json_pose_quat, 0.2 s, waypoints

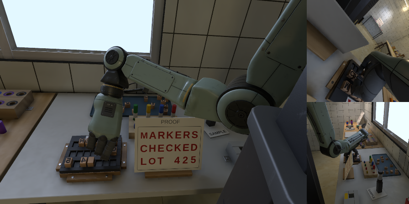R 116 394 44, -2 25 -97, -96 -27 -5, 10, tips 23 35 129, 24 77 131, 8 52 88, -13 49 78. Base. Camera -239 199 470, 83 14 -54, 22 -97 8
{"arm": {"position": [0.116, 0.394, 0.044], "rotation": [0.095, -0.792, 0.598, 0.083], "gripper": 0.010, "thumb": [0.023, 0.035, 0.129], "index": [0.024, 0.077, 0.131], "middle": [0.008, 0.052, 0.088], "ring": [-0.013, 0.049, 0.078]}, "base": [0.000, 0.000, 0.000]}

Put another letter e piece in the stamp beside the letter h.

{"arm": {"position": [0.116, 0.394, 0.056], "index": [0.023, 0.077, 0.131], "middle": [0.008, 0.052, 0.089], "ring": [-0.013, 0.049, 0.079]}, "base": [0.000, 0.000, -0.001]}
